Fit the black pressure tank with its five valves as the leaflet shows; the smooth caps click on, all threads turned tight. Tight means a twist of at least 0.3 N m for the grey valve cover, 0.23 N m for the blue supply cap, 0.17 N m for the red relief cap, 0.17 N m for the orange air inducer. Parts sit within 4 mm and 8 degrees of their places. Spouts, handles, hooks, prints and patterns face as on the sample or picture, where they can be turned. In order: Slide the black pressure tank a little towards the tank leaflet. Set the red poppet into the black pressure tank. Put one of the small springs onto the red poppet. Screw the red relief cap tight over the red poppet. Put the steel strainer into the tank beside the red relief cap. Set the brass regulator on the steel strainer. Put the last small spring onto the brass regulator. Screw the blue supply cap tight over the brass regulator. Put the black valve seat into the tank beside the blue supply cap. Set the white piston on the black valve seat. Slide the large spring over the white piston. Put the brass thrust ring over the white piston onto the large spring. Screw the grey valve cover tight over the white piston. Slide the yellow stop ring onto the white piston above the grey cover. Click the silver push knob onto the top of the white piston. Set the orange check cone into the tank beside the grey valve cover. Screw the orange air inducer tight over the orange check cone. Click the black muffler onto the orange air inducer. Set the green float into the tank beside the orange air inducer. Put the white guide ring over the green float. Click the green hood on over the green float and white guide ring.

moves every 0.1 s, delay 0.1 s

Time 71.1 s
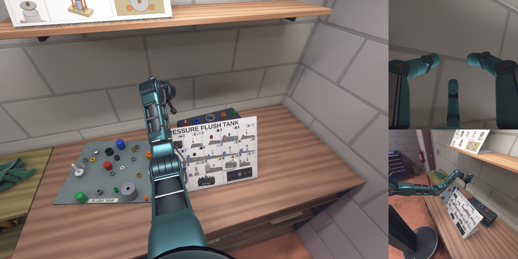C544 R454604428454541579413462469050t500467653i529517653m471517653e480604320

R485478501502511534500
R486479500501511536500
R487482499500512537500
R490485498499512536500
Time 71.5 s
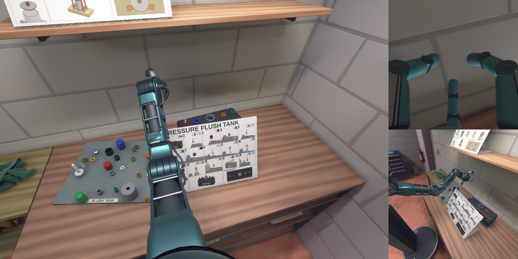C544 R448595428453518587433429479050t500467653i529517653m471517653e479605320

R492489498497511534500
R493494498495510534500
R494498497494510533500
R494504496492511534500
